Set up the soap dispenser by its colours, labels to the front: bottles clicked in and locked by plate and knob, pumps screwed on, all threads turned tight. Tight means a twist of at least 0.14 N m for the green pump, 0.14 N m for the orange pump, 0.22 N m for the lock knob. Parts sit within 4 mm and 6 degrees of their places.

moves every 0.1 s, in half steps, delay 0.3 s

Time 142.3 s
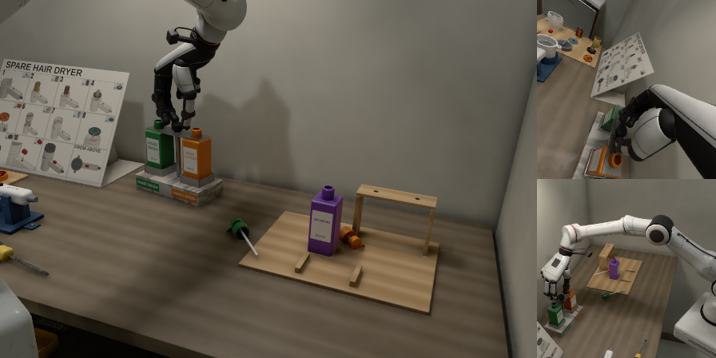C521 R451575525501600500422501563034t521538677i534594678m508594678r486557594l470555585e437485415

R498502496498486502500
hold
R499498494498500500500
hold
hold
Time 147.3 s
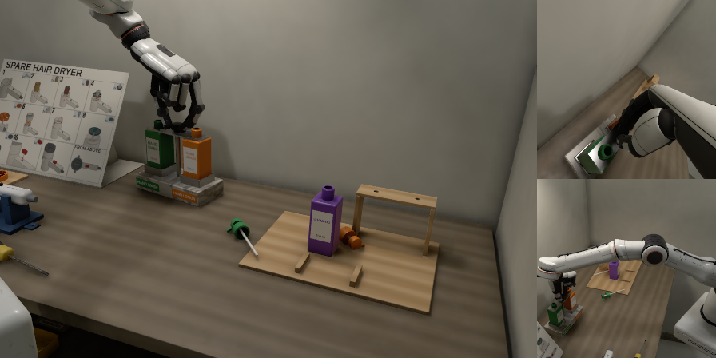C521 R451576525500600499599500484021t519545677i534587678m509587679r486561579l469559572e411491425

R501486494502420500500t500494500i500506500m500506500r500499502l500499502
R501492494504420500500t501495499i500505500m500506499r500498506l500499504
R502496496504420502500m500504499r500498505l500498504
R502496496502432502500t501500500r500498508l501498508
R502494496502444502500r500500506l501499505
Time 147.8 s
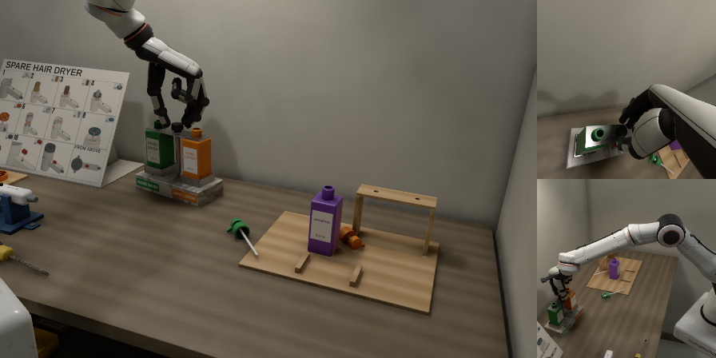C521 R450574525500600498586501551031t520540677i534592678m509592679r486560581l469558573e413472411

R502496496502452502500r500501505l501500504
R504496498502458502500r500500503l501500502
R504496498502464502500r500498504l500500502
R502496498502466502500r500499502l500500502
R502496496502464502500r500499501l500499502
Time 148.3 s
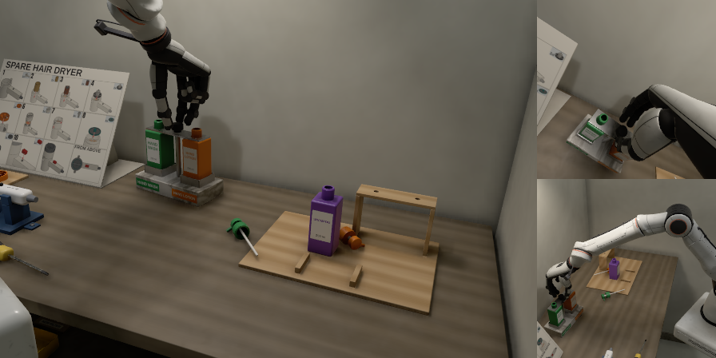C521 R450574525501600498544501590034t521539677i534594678m509595678r486559591l470556582e418465402

R502498496502464502500
R502498498500464502500
R502498498500460504500
R500496500502454504500
R502496498502452502500
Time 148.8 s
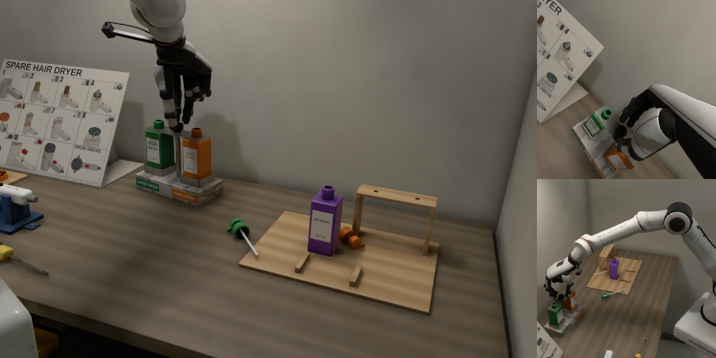C521 R451574524502600499511501599034t521539677i534594678m509595678r486557593l469555585e423465401

R500496498500444502500
R502498498500436504500
R502500500500432504500
R502504498500430502500
R500506498498430502500
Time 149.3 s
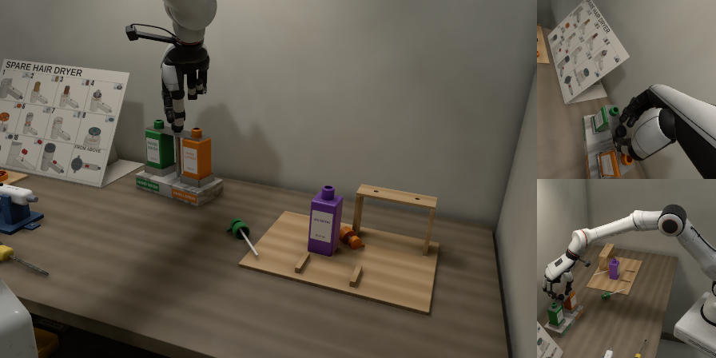C521 R451574525502600499464501593034t521539677i534594678m509595678r486557593l469555585e429470405

R500506496498438504500
R500506496498450504500
R500504496498456502500
R500502496498468500500
R500502496498486502500
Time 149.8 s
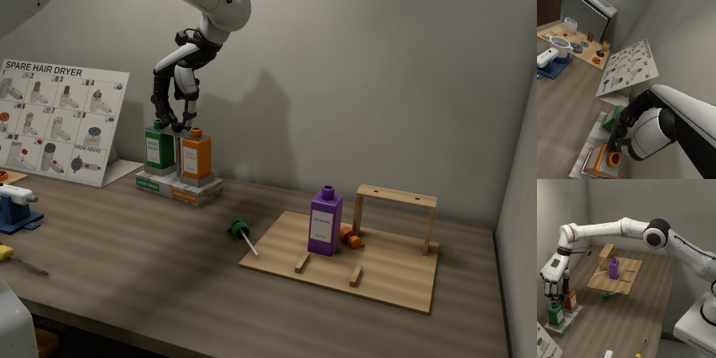C521 R451575525501600500416500555034t521539677i534594678m509595678r486557593l469555585e438489417

R498498496498496502500
R499498494
hold
Rt501506500i500494500m500495500
R500498496500502500500
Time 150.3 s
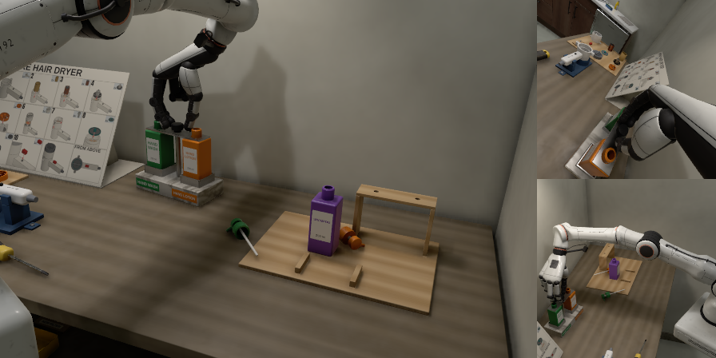C521 R451576525500600500407500538034t521539677i534594678m509595678r486557593l469555585e441505423

Rt500506500i500494500m500495500
R500498498500502500500t500506500i500494500m500495500
R500498498500504500500t500500499i500494500m500495500
Rt500500499i500499499m500495500
R500498496502502500500t500504499i499497499m501500500
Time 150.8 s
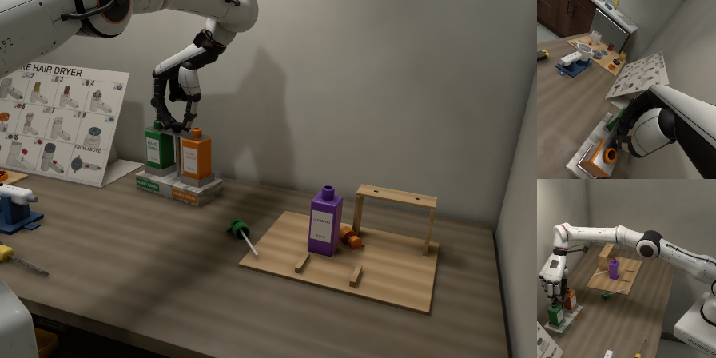C521 R451576525500600499408500539023t521544677i534588678m509589678r486557593l469555585e441504423

Rt501509499i499495499m500499499r500500499l501501499
R500496496500512500500t501511498i499494499m500498499r500500496l501501496
R500498496500530500500m500497498
R500496496500542500500t501510497i499494498m500496498r500500496l501501496
R500496496502554500500t502511497i499493498r500500496l501501496
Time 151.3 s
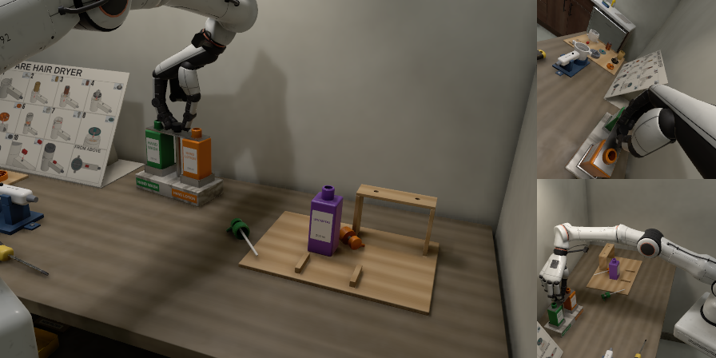C521 R451576525500600500409500542020t521545677i534586679m509586678r486557593l470556584e441502422

R500496498502564500500t503512497m500495498r500500496
R498496496502570498500r500501496l500501497
R498496498502570498500r499501496l500501497
R498496498502570498500r499501496l500501497
R500496498502562498500t504512497r499501497l500501497
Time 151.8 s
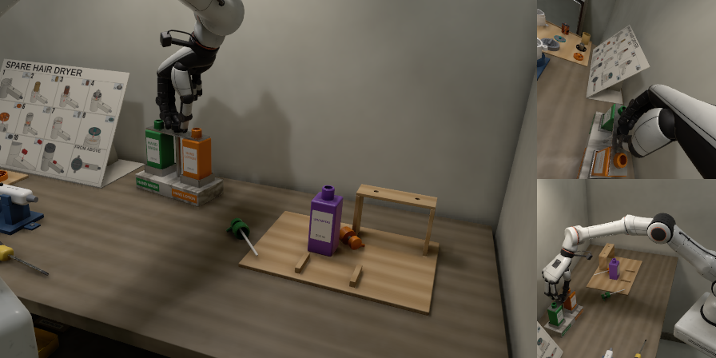C521 R451576525499600498440501580019t520546677i535585679m509586678r486557586l470557578e436483413

R498496498502552498500
R498496498502546498500r500502498l500501498
R498496496502542496500
R498498498500538496500
R498498498500536498500r499502499
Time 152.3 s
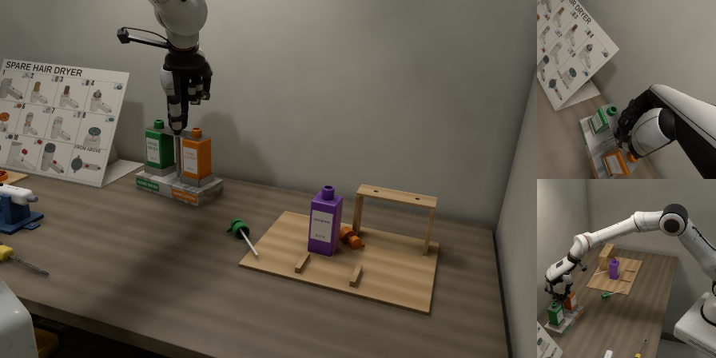C521 R451576525499600499494501600019t520545677i535585679m509586678r486558581l469559573e427469404

R498498498500534498500
R498496498500534498500
R498496498500536498500
R498498498500536498500
R498498498500540498500
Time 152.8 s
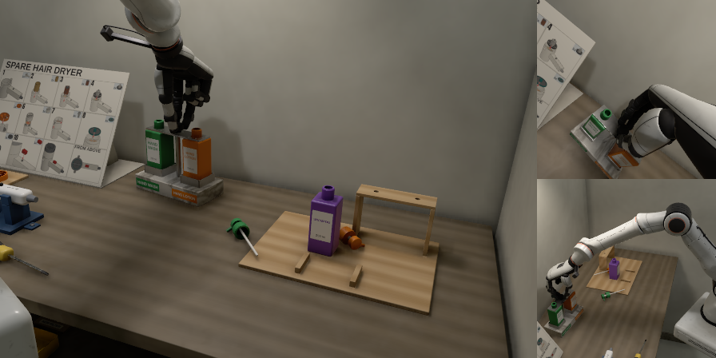C521 R451576525499600500529501596019t520546677i535585679m509586678r485561579l469560572e422465402

R498498498498544498500t505512497i498493498m499495498
R498498500498554498500
R500498500498572498500
R498498500500582498500
R498498500498584496500
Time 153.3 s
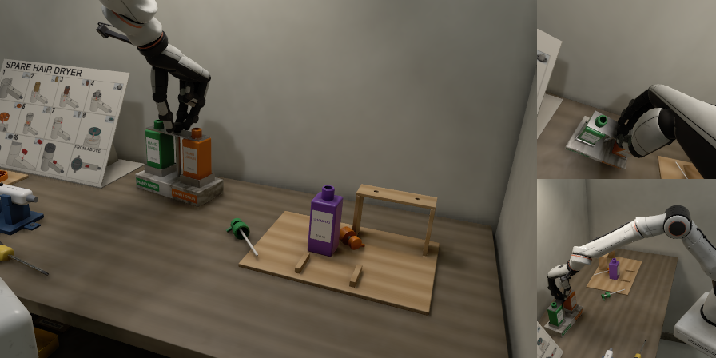C521 R451576525499600500564501577019t521546677i534586679m509586678r485561579l469560572e417466404

R498498500498582496500
R500498500498578498500
R500496500498570498500
R500498500498550500500
R500498500498522500500
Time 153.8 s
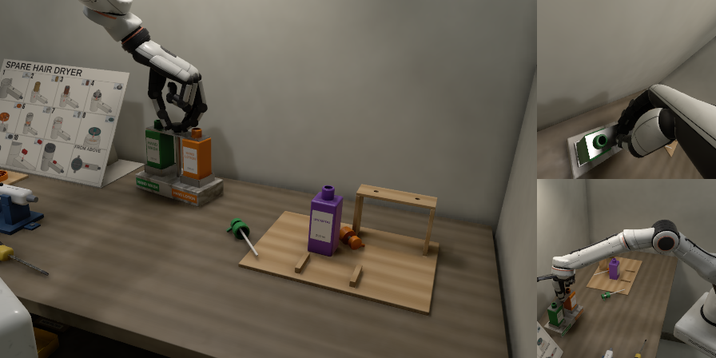C521 R451576525500600501599500512019t521546677i534586679m508586677r485561579l469560572e411477415

R500498498
hold
Rm500496499
R500498498500502500500t502506499i499497499m500498499
R500498498500506500500t500499500i500501500m500500499
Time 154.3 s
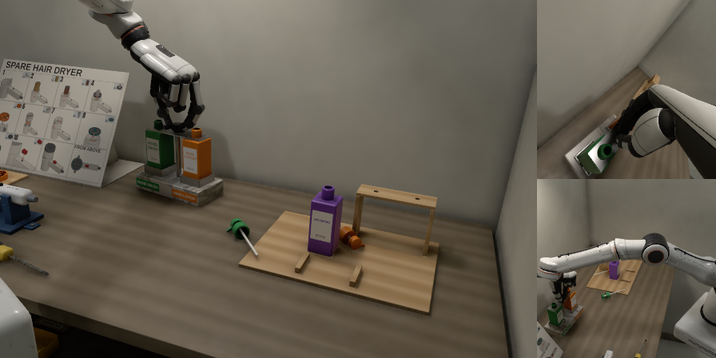C521 R451576525500600500598500483019t521546677i534586679m508586677r485561579l469560572e411490424

R500494498500488500500m500501500
R500490498500458500500t500498500i500502500m500502500
R500486496500436500500t500498500i500502500m500502500
R500486496502424500500t500497500i500503500m500503500
R502488496502422500500t500495500i500507500m500507500r500499502l500499502
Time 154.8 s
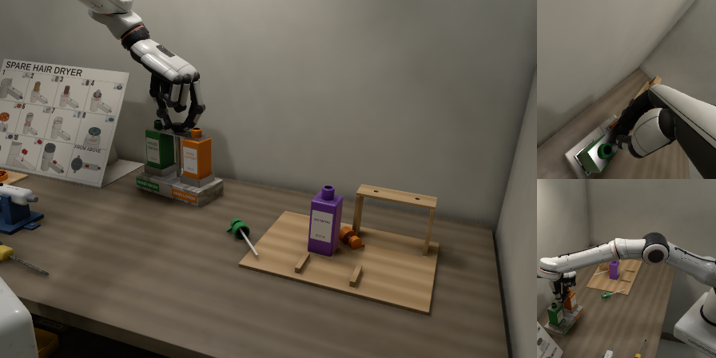C521 R451576525500600499599500490022t521544677i534587679m508587678r485561579l469560572e411489424

R501490494502420500500i500506499m500505500r500497509l501497507
R500494496502420502500i500503499r500498506l501498505
R502496496502426502500r500499504l501498507
R504496496504440502500m501500500r501498505l501499506
R502496496504450502500
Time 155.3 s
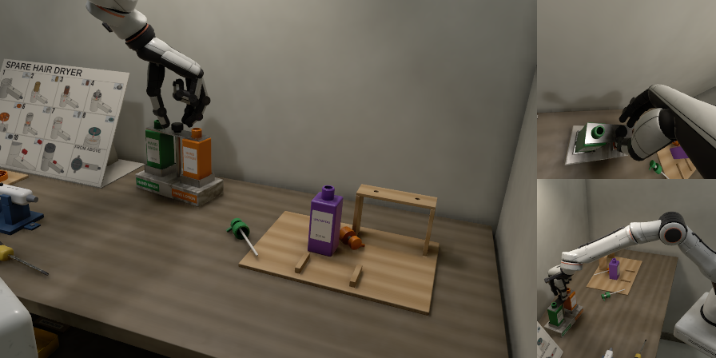C521 R450574525501600498581501559034t521539677i534594678m508594678r485558585l469557577e413470409

R502496496502456502500t501501499r500499504
R504496498502460502500r500500503l500500501
R504496498502464502500
R504496498502464502500r500501502
R502496498500464502500
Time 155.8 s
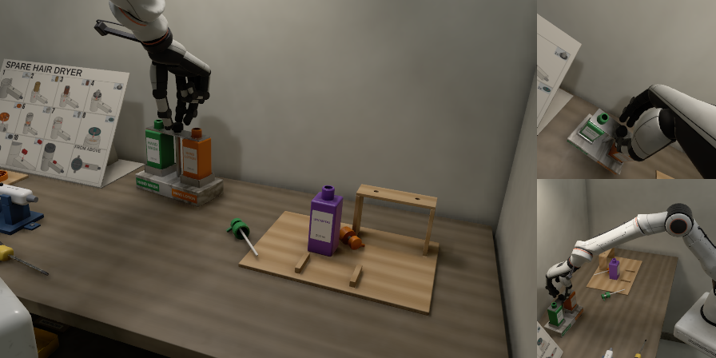C521 R450574525501600499540501592034t521539677i534594678m509594678r486556592l470556584e419464402

R502498498500464502500
R502498498500462502500
R502496498502458502500
R500498498502454502500
R500498498500448504500
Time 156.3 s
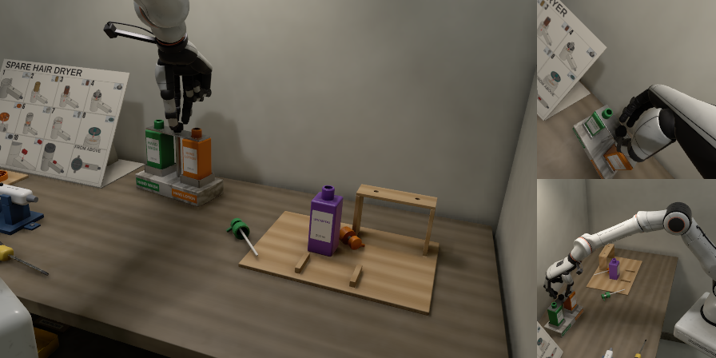C521 R451574524501600499507501600033t521539676i534594678m509594678r486557594l469556584e423465402

R502498500500438504500
R502498500500432502500
R502502498500430502500
R500504498500430504500
R502508498498434504500
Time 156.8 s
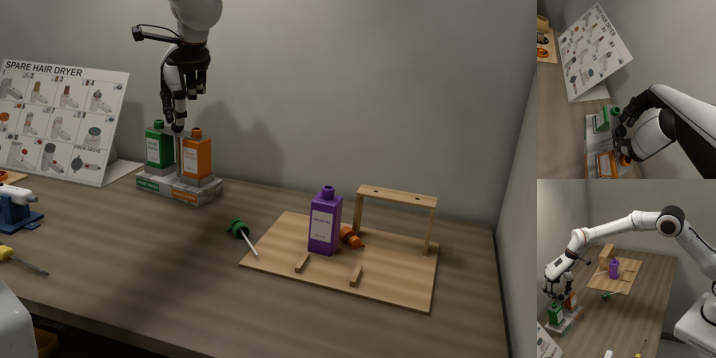C521 R451574525502600500457501590033t521539676i534594678m509594678r486557594l469556584e431472406

R500506496498444502500
R500506496498454502500
R500502496498462502500
R500502496498478502500
hold
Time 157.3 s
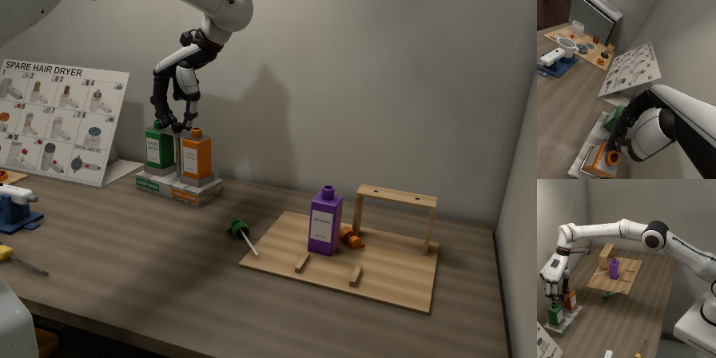C521 R451576525501600501414501550034t521539676i534594678m509594678r486557594l469556584e439492418

R497498494
hold
hold
Rt500502500i500497500m500497500
R500498496500502500500t500503500i500495500m500496500
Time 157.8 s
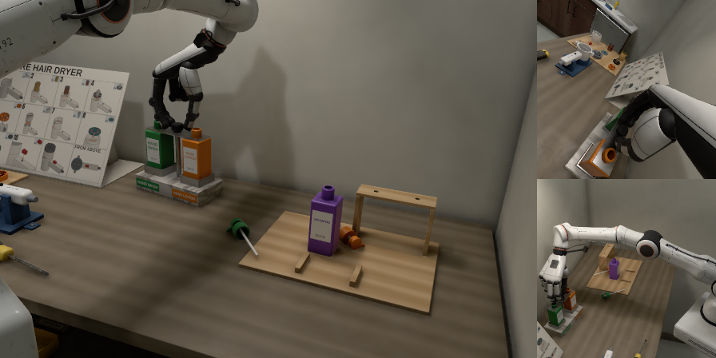C521 R451576525500600500408500538034t521539676i534594678m509594678r486557594l469556584e441504423

Rm500496500
R500496496500502500500t500503500i500495500m500495500
R500498496500502500500i500495500m500496500
R500498498500502500500t500503500i500495500m500495500
R500498498i499500500m499500500
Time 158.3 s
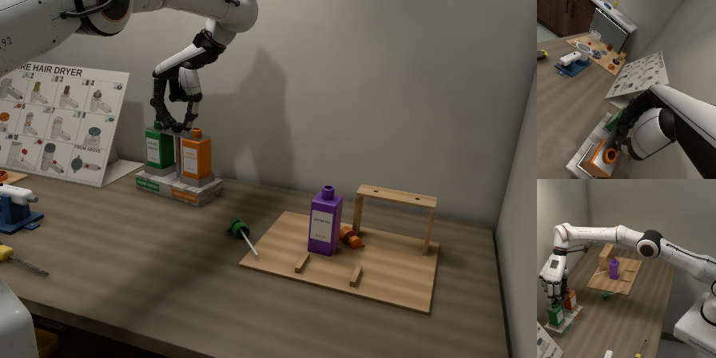C521 R451576525500600500408500539026t522542676i534590678m509590678r486557594l469556584e441504423

R500498496500506500500t500501500i499499500m500499500
R500498496502522500500t500504499i499497499m500498499r500500497l501500499
R500498496502538500500t500508498i499494498m500496498r500500496l501501496
R500496496500548500500r500500496
R500496498500558500500t502509498i499494499m500495499r500500496l501501496
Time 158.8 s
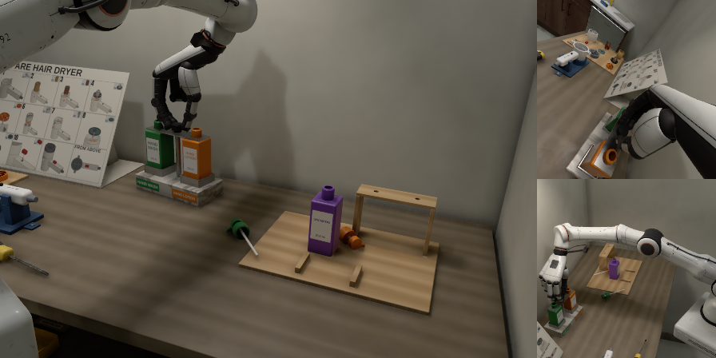C521 R451576525500600499410500544022t522544676i534587678m509587678r486557594l469556584e441502422

R500496498502568498500m500496499r500500496l501501497
R500496496504572498500r500500496l500501497
R500496496502570498500i499495498r500501496l500500497
R500498496502566498500r499501496l500501497
R500498496502558498500
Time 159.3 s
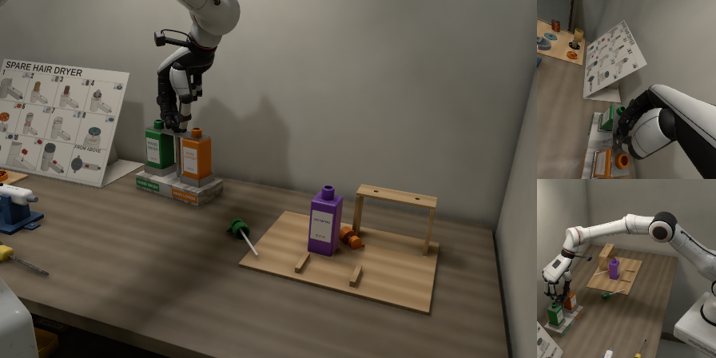C521 R451576525500600498445501584020t521544676i534585678m509585678r486557587l470557578e435480412

R500496496502550498500r499501497l500501497
R500498496502544498500
R500498496500540498500r500502498l500501498
R498498498500538498500
R498498498500536498500
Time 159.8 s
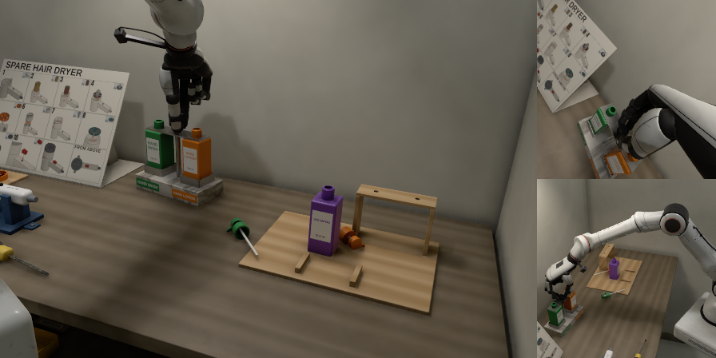C521 R451576525499600499498501600020t521545676i534586678m509586678r486558582l469559574e427468404

R498498496500534498500r500502499
R500498498500534498500
R500498498500534498500
R500498498498540498500
R498498498498544498500
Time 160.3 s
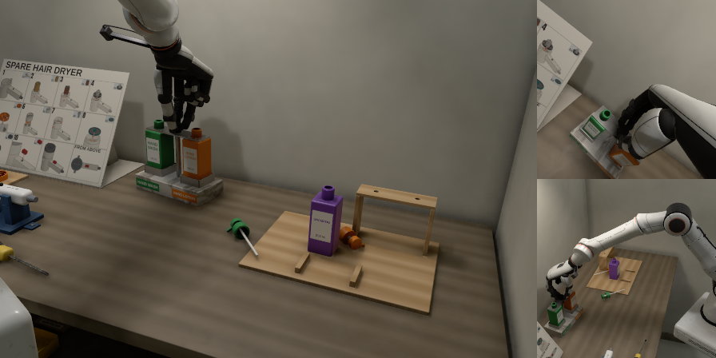C521 R451576525499600500533500595019t521545676i534586678m509586678r486561580l469560572e422465402

R498498498500548498500
R498498498500562498500
R500498498498578496500t504508498
R500498498498584496500
R498498498498582498500
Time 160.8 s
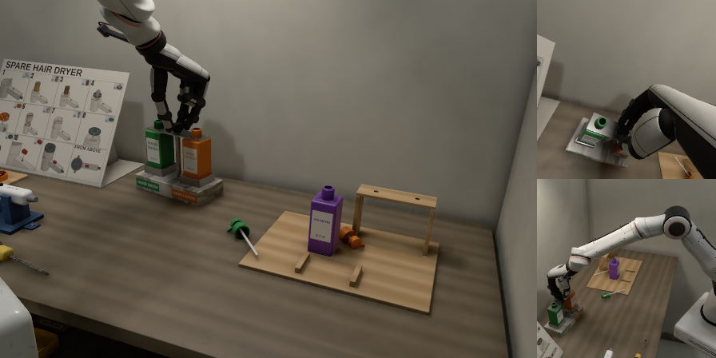C521 R451576525498600500568501573019t520545676i534586678m509586678r486561580l469560572e417466404

R498498500498580498500
R498498500498574498500
R498498498498562498500
R498500498498536500500
hold
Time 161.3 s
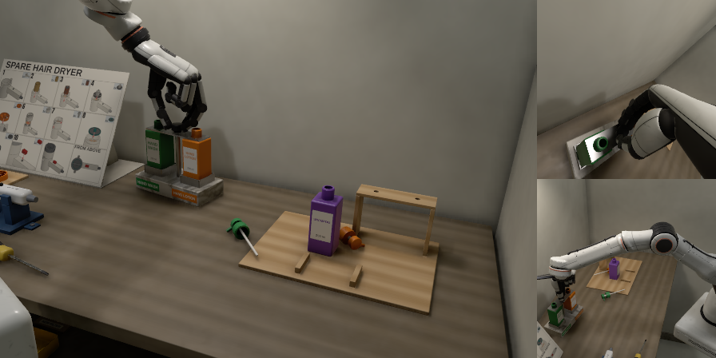C521 R451576525500600501600500505020t521545676i534585678m509586678r486561580l469560572e411479417

hold
hold
R498498498500504500500t502506499i499496499m500497499
R500498498500502500500t500502500i500499500m500499500
R500494498500476500500t500499500i500501500m500501500
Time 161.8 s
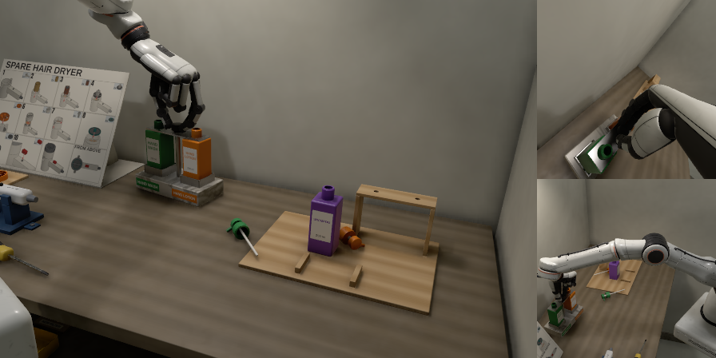C521 R451576525500600500598500483019t521545676i534585678m509586678r486561580l469560572e411490424

R500490496500448500500t500499500i500501500m500501500
R500486496500430500500t500498500i500502500m500502500
R500486496502424500500t500497500i500503500m500502500
R502488496502422500500t500495500i500507500m500506500r500499502l500499502
R501492494502420502500t500497500r500496505l501497504
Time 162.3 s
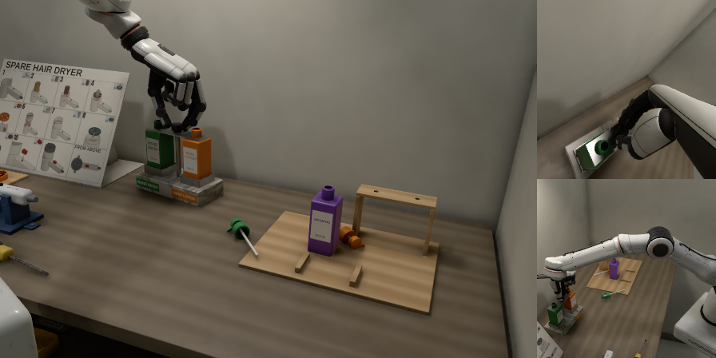C521 R451575525500600499600500508023t521543676i534587678m509588678r486561580l469560572e411483420

R501494494502422502500r500498504l501497508
R502494496502432502500r500498509l501499504
R502496496502444502500l500500502
R504496496504452502500r500499506l500500502
R504496498504458502500r500500503
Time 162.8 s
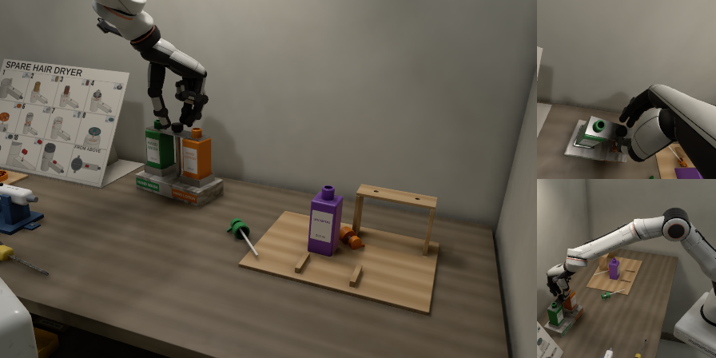C521 R450574525500600498568501573034t521539676i534594678m509594678r486558585l469557578e415467406

R504496498502462502500r500500503l500500502
R502498498500464502500l501500502
R502496498500464502500l501500502
R502496498502464502500
R502498496502464502500l500499502
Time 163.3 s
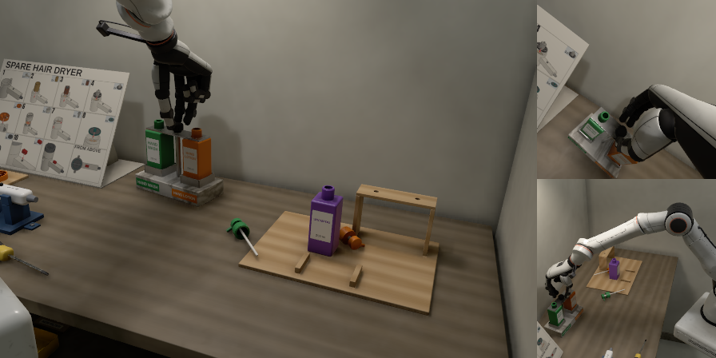C521 R451574525501600499531501595034t521539676i534594678m509594678r486557593l469557581e420464402

R502498498500460502500
R500496500500456502500
R502496498500452504500
R502496498500444504500
R502498498502436502500
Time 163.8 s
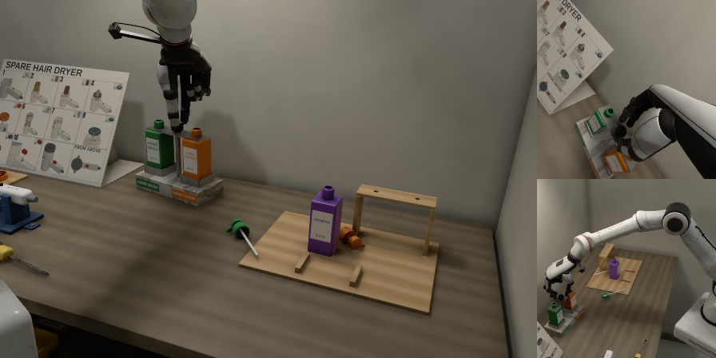C521 R451574525502600499495501600034t521539676i534594678m509594678r486557594l469556584e425466402

R500500498500432502500
R500504498500430504500
R502506498500430504500
R502508498498438502500
R500506498498448502500
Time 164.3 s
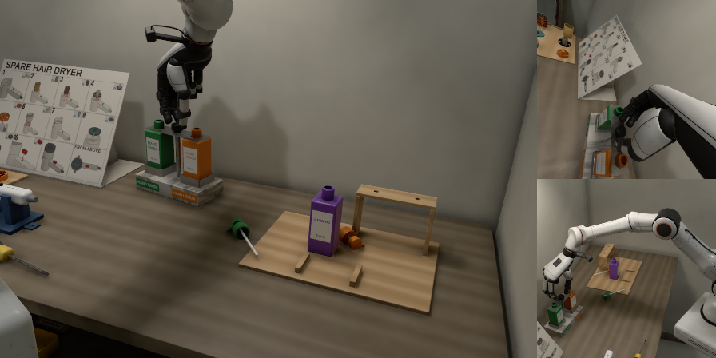C521 R451574525502600500441501581034t521539676i534594678m509594678r486557594l469556584e433476409

R498504496498456502500
R499502494498468502500
R498502496498484502500
hold
hold
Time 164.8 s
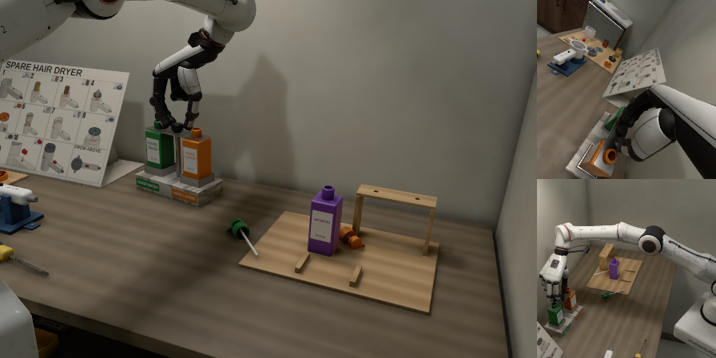C521 R451576525501600501409501542034t521539676i534594678m509594678r486557594l469556584e440498421

hold
R500498496500502500500t500504500i500494499m500494499
hold
R500496496500502500500t500504500i500495500m500494500
Rt500503500i500496500m500496500
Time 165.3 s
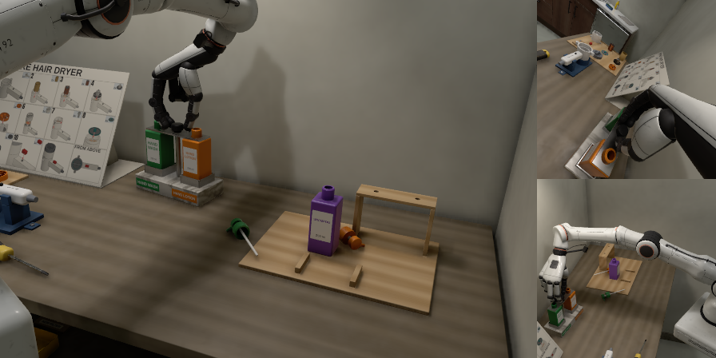C521 R451576525500600500408500538034t521539676i534594678m509594678r486557594l469556584e441505423

R500496496500502500500t500503500i500496500m500495500
R500498496500504500500t500499500i499495500m500495500
Rt501501500i499500500m500499500
R502498496500504500500t501506498i499499499m500499498r500500498l501500499
R502498496500520500500t501511498i499497499m500497498r500500496l501501496
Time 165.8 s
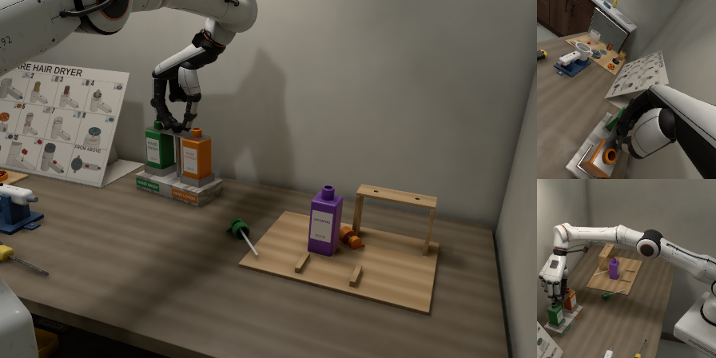C521 R451576525500600500408500540021t521543677i534587678m509586678r486557594l469556584e441503423

R502498496500538500500t501510498i499496499r500500496
R500496496502548500500i499495499m499495499r500500496l501501496
R500496496502560500500m499494498r500500496l501501497
R498496496502570500500r500500496l501501497
R498496496502572498500m500495498r499501496l500501497
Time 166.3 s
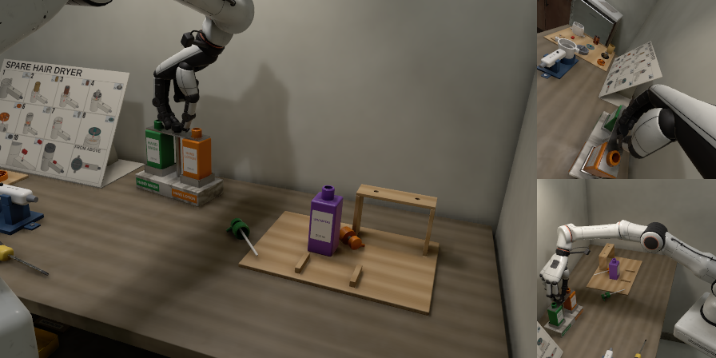C521 R451576525500600499418501558020t520545676i533587678m509586678r486557590l470556581e439494419

R500496496502570498500r499501496l500500497
R500498496502566498500r500501496l500501497
R498496498502558498500
R500496498502548498500t504509498r500501497l500501497
R500498496502544498500
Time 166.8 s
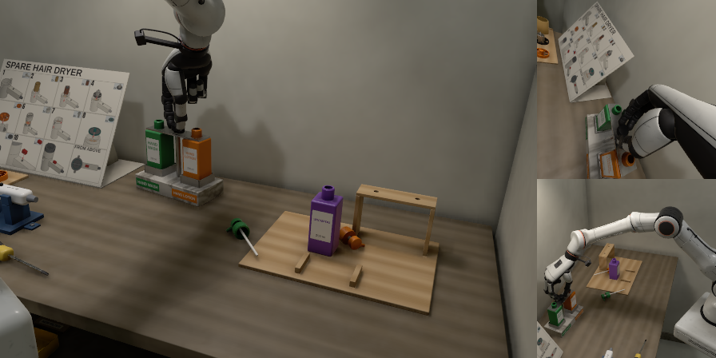C521 R451576525499600499470501595019t519545676i533586678m509585678r486558584l470558576e431473408

R500498496500542498500t506509498r499502498
R498498498500538498500
R498498498500534498500
R498498498500534498500r500502499
R498498498500536498500
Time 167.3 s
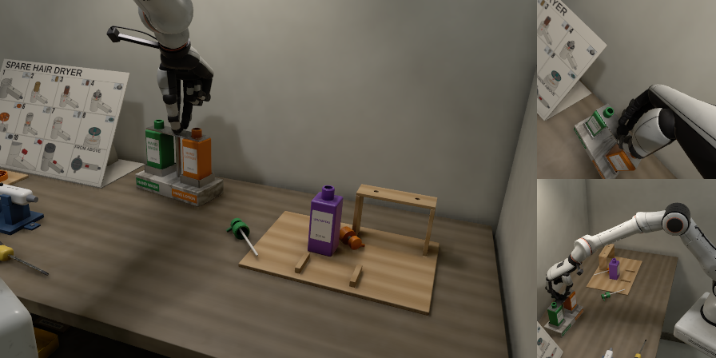C521 R451576525499600499513501599019t518545676i534586678m509585678r486559580l469559572e424466403

R498496498500538498500
R498498498500540498500
R500498498500544498500
R500498498498548498500
R498498498498560498500
